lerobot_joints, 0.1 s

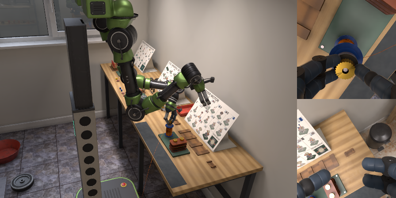R joints 29 5 133 48 -104 102, 503 -334 453, 47 -15 -87, -41 -91 -7, 38, tips 0 -28 129, 12 27 131, -12 27 131. L joints -27 17 68 32 -109 57, 452 -17 143, 0 0 -100, -90 -44 0, 18, tips 0 19 145, 12 -17 146, -12 -17 146. Torso joints 819. Base. Camera -198 -1322 1074, 31 83 -47, 94 -34 3
{"right_j1.pos": 29.3, "right_j2.pos": 4.6, "right_j3.pos": 133.0, "right_j4.pos": 48.2, "right_j5.pos": -104.0, "right_j6.pos": 102.0, "right_grip.pos": 30, "right_thumb_x.pos": 0.0, "right_thumb_y.pos": -28.1, "right_thumb_z.pos": 129.4, "right_index_x.pos": 11.5, "right_index_y.pos": 26.9, "right_index_z.pos": 130.8, "right_middle_x.pos": -11.5, "right_middle_y.pos": 26.8, "right_middle_z.pos": 130.5, "left_j1.pos": -26.8, "left_j2.pos": 17.2, "left_j3.pos": 67.8, "left_j4.pos": 32.3, "left_j5.pos": -108.6, "left_j6.pos": 57.1, "left_grip.pos": 15, "left_thumb_x.pos": 0.0, "left_thumb_y.pos": 18.6, "left_thumb_z.pos": 144.7, "left_index_x.pos": 11.5, "left_index_y.pos": -16.6, "left_index_z.pos": 146.2, "left_middle_x.pos": -11.5, "left_middle_y.pos": -17.2, "left_middle_z.pos": 146.3, "t1.pos": 818.6, "forward.pos": 0.0, "left.pos": 0.0, "turn_left.pos": 0.0}

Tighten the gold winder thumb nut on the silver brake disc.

{"right_j1.pos": 29.3, "right_j2.pos": 4.6, "right_j3.pos": 133.0, "right_j4.pos": 48.2, "right_j5.pos": -104.0, "right_j6.pos": 102.0, "right_grip.pos": 30, "right_thumb_x.pos": 0.0, "right_thumb_y.pos": -28.1, "right_thumb_z.pos": 129.4, "right_index_x.pos": 11.5, "right_index_y.pos": 27.2, "right_index_z.pos": 130.7, "right_middle_x.pos": -11.5, "right_middle_y.pos": 26.9, "right_middle_z.pos": 130.4, "left_j1.pos": -26.9, "left_j2.pos": 17.1, "left_j3.pos": 67.8, "left_j4.pos": 32.2, "left_j5.pos": -108.7, "left_j6.pos": 56.7, "left_grip.pos": 3, "left_thumb_x.pos": 0.0, "left_thumb_y.pos": 14.6, "left_thumb_z.pos": 143.1, "left_index_x.pos": 11.5, "left_index_y.pos": -12.8, "left_index_z.pos": 144.7, "left_middle_x.pos": -11.5, "left_middle_y.pos": -12.9, "left_middle_z.pos": 144.8, "t1.pos": 818.6, "forward.pos": 0.0, "left.pos": 0.0, "turn_left.pos": 0.0}
